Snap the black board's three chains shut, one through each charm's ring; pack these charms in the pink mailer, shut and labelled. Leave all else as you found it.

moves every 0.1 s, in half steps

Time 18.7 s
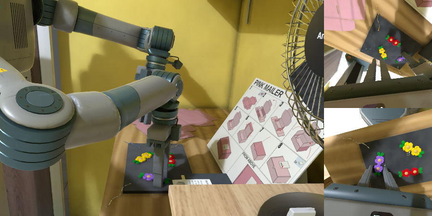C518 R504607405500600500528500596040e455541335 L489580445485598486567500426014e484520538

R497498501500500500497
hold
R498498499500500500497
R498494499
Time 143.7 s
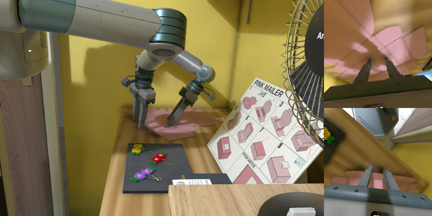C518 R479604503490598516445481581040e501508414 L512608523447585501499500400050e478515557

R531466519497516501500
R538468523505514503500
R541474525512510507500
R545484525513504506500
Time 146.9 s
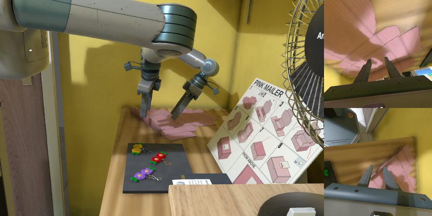C518 R486591505491592537524466591040e504506399 L516601524447584501499500400050e479511556

R517502499514596539500 L510502511499500497500
R517502499515594542500e496556446 L510508511
R517502499516588540500 L508512510
R510500499510562530500 L506510506500500500500
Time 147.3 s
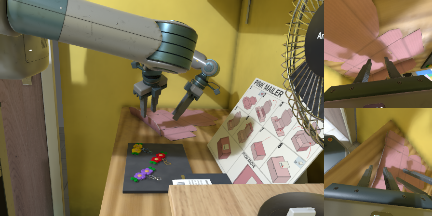C518 R489592505494587549578473556040e504515391 L518603526447585500499500400050e480512556

L501506503
hold
hold
hold
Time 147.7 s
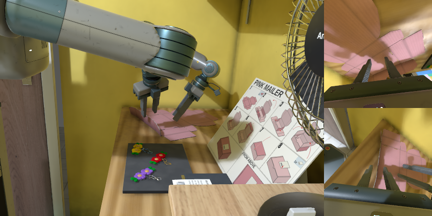C518 R490592506495586551584476548040e503518388 L518603527447585500499500400050e480513555

hold
R497520510
R495542523
R494558534
R495556535501502498500
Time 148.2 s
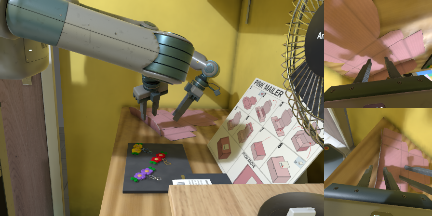C518 R490598509495586551584476549040e502522392 L518603527447585500499500400050e480513555

R495540523
hold
hold
R498498499
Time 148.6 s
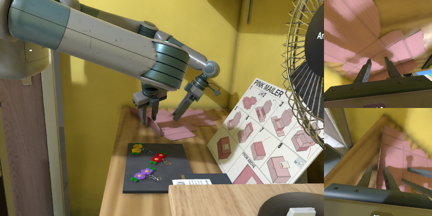C518 R489603512496586551584476548040e501526395 L518603527447585500499500400050e480513555

R498498499500500500500
hold
hold
R498498499500500500460
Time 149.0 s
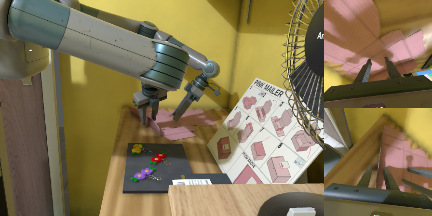C518 R489603512496586551584476548040e501526395 L518603527447585500499500400050e480513555

hold
hold
hold
R498498496
hold
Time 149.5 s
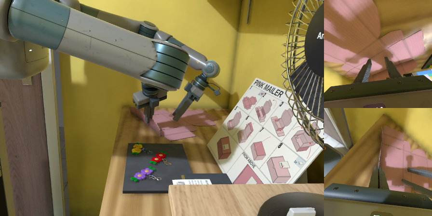C518 R489603512495586551584476548002e501526395 L518603527447585500499500400050e480513555

R483498497500506500500
R455498496500518500500
R430498495500530500500
R416498496500536500500
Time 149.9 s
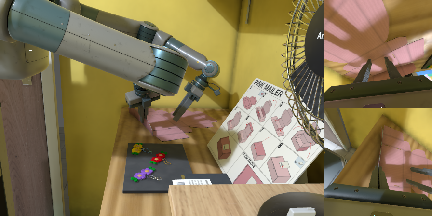C518 R484603512500586551588476541002e500529395 L518603527447585500499500400050e480513555

R412498498500538500500e476554525
R414498499500538500500e472554534
R420498501500538500500e468556541
R426498499500536500500e467552543
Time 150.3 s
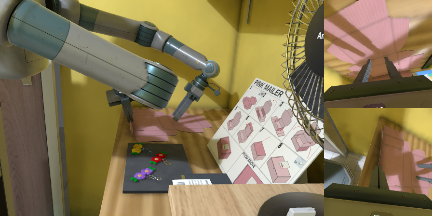C518 R468603512513586550596476517002e495539400 L518603527447585500499500400050e480513555

R442498500500528500500
R463498499
hold
hold
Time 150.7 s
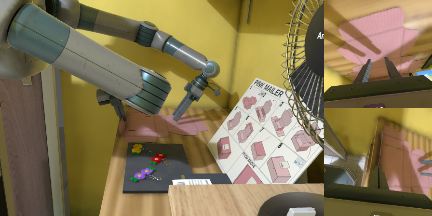C518 R463603512517586548597476508002e491544405 L518603527447585500499500400050e480513555

hold
R498498499500500500528
hold
hold
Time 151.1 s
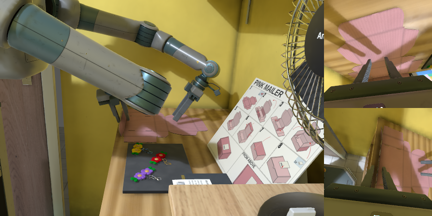C518 R463603512517586548597476508030e491544405 L518603527447585500499500400050e480513555

hold
R498494496
R495478485
R492458474
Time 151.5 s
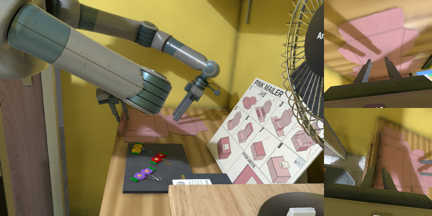C518 R462602512517586548597476508030e492544405 L518603527447585500499500400050e480513555

R487442467
R486440466
R488456474
hold
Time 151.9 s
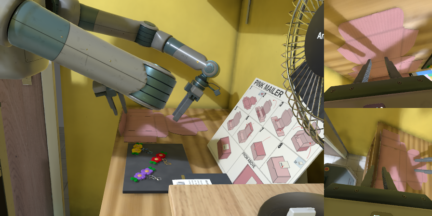C518 R461593506517586549597476508030e494540403 L518603527447585500499500400050e480513555

hold
hold
hold
R518498501497530512521 L538490491505494484490
R536500506494558525500e486522519 L579482485507486469500
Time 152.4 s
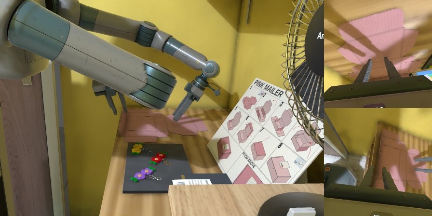C518 R461592506518586547597477505047e494540403 L519603527449586500500500400040e480513555

R552504511493580535500e478530529 L611482479508480456500
R557510511493588535500 L620488479509478451500
R551524512493592531500 L623496479507476450500
R546540514492592525500 L623502479507476450500
